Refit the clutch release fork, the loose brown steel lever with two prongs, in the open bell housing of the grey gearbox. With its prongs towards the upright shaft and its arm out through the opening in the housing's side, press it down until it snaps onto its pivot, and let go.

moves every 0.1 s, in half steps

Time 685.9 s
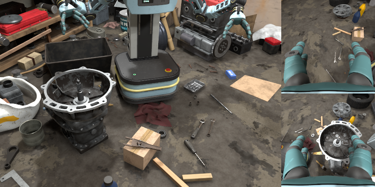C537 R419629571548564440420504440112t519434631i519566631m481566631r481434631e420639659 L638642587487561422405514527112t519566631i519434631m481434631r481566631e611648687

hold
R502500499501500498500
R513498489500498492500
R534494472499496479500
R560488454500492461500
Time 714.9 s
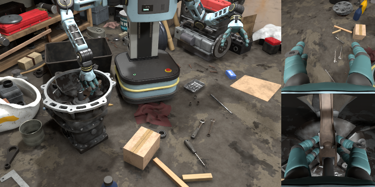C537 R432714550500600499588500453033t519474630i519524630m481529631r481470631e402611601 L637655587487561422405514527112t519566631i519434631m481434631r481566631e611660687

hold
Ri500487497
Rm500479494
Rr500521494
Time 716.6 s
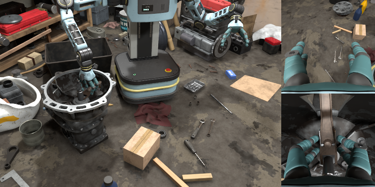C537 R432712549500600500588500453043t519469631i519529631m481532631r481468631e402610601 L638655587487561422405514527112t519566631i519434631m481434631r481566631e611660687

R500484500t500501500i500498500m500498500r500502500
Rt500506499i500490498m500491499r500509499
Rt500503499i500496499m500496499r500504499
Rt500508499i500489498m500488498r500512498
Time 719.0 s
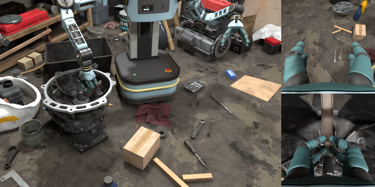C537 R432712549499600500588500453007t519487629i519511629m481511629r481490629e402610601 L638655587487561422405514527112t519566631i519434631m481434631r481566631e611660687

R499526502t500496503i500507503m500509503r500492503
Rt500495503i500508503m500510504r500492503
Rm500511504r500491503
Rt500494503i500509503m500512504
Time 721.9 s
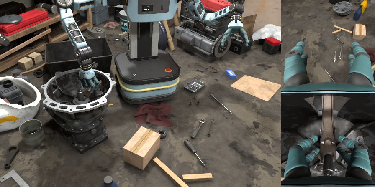C537 R432710549500600500588500453047t519468631i519532631m481532631r481468631e401610602 L637655587487561422405514527112t519566631i519434631m481434631r481566631e611660687

hold
hold
R500502500i500501500m500501500r500499500
R500510500i500501500
R499518502
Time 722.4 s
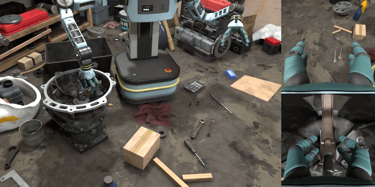C537 R432711549500600500588500453052t519466631i519534631m481534631r481466631e401610602 L638655587487561422405514527112t519566631i519434631m481434631r481566631e611660687

R501522502
R499518502t500503500i500495500m500496500r500504500
R500514500t500506499i500490499m500490499r500510499
R500510500t500501500i500499500m500499500r500501500
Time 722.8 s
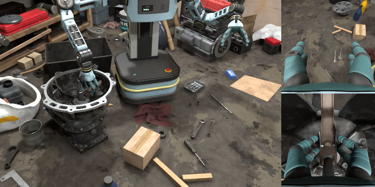C537 R432714549500600500588500453043t519469631i519529631m481531631r481468631e402611600 L638655587487561422405514527112t519566631i519434631m481434631r481566631e611660687

hold
Rm500503500
Rr500499500
Rt500503500i500495500m500496500r500504500
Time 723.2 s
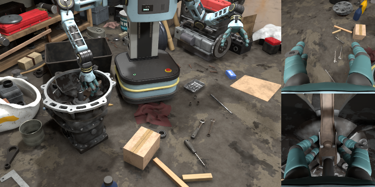C537 R432715549500600500588500453048t519467631i519532631m481533631r481467631e403611600 L638655587487561422405514527112t519566631i519434631m481434631r481566631e611660687

Rt500508499i500488498m500488498r500511498
Rt500513497i500480495m500480496r500519496
Rt500499500i500502500m500499500r500502500
Rt500501500i500498500m500495499r500505499
Rt500506499i500490498m500487497r500514497
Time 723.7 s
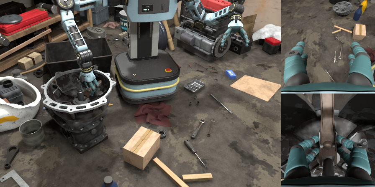C537 R432715549500600500588500453037t519472631i519526631m481531631r481468631e403611600 L638655587487561422405514527112t519566631i519434631m481434631r481566631e611660687

Rt500513497i500480495m500479495r500522495
Rt500513497i500479494m500477494r500524494
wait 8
R500496500
R500492500
hold
hold
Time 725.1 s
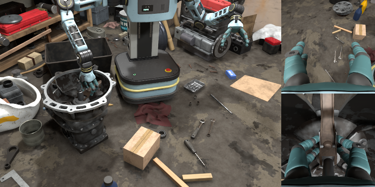C537 R432715549500600500588500453033t519475630i519524631m481530631r481470631e402611600 L637655587487561422405514527112t519566631i519434631m481434631r481566631e611660687

hold
R500496500t500506498i500490497m500488497r500512497
R500498500t500501500i500500499m500499500r500501500
R500500500t500498500i500502500m500502500r500498500
Rt500496500i500504500m500504500r500496500
Rt500492500i500510500m500507500r500493500
Rt500491500i500510500r500493500
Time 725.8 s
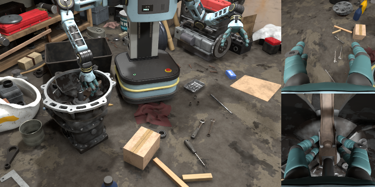C537 R432715549500600500588500453046t519469631i519531631m481535631r481464631e403611600 L638655587487561422405514527112t519566631i519434631m481434631r481566631e611660687

Rt500494500i500507500m500502500r500497500
Rr500501500
Rr500503500
R499496502i500501500r500502500
R499486502
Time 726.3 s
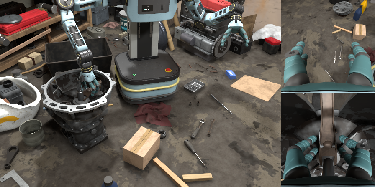C537 R432715549500600500588500453055t519464631i519535631m481536631r481464631e403611600 L638655587487561422405514527112t519566631i519434631m481434631r481566631e611660687

R500470500t500498500i500502500m500502500r500499500
R500448500
R500428500t500497500i500503500m500503500r500497500
R499410502i500503500
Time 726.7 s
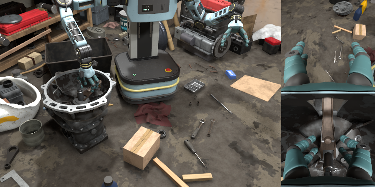C537 R432706549500600500588500453059t519462631i519537631m481538631r481462631e401610604 L638655587487561422405514527112t519566631i519434631m481434631r481566631e611660687

R500400500t500496500i500504500m500504500r500496500
R500394500m500503500
R500392500t500496500i500504500m500504500r500496500
R500390500500498500500m500503500
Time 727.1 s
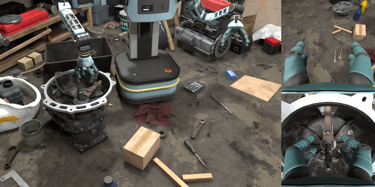C537 R432689549500600500588500453067t519458631i519541631m481541631r481459631e398608611 L638655587487561422405514527112t519566631i519434631m481434631r481566631e611660687

R499390496496500501500t500495500i500506500m500505500r500494500
R493396486486500505500m500505500
R488404474477500508500t500495500i500505500m500505500r500495500
R486416465470500513500t500496500i500505500m500505500r500496500
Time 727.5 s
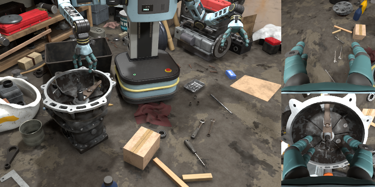C537 R431673546497600491588499453077t519453631i519546631m481546631r481454631e396608617 L638655587487561422405514527112t519566631i519434631m481434631r481566631e611660687

R485430463467500514500t500496500i500505500m500505500r500496500e498508522
R488446468472502511500
R490462475477502508500i500502500m500502500
R494478484
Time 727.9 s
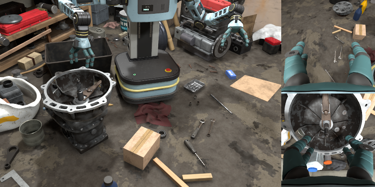C537 R429664541491597478588497453083t519450631i519550631m481550631r481451631e396609620 L638655587487561422405514527112t519566631i519434631m481434631r481566631e611660687

hold
R498496499498500501500
hold
hold
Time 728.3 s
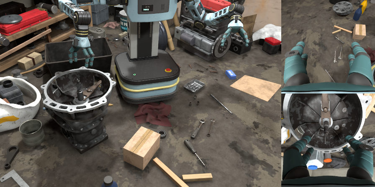C537 R428663540490596475588497453084t519450631i519550631m481550631r481451631e396609620 L638655587487561422405514527112t519566631i519434631m481434631r481566631e611660687

hold
hold
hold
hold
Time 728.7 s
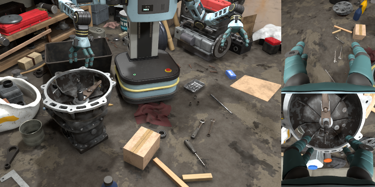C537 R428663540490596475588497453084t519450631i519550631m481550631r481451631e396609620 L638655587487561422405514527112t519566631i519434631m481434631r481566631e611660687

hold
hold
hold
hold
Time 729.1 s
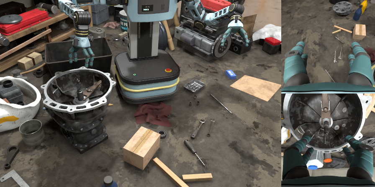C537 R428663540490596475588497453084t519450631i519550631m481550631r481451631e396609620 L638655587487561422405514527112t519566631i519434631m481434631r481566631e611660687

done
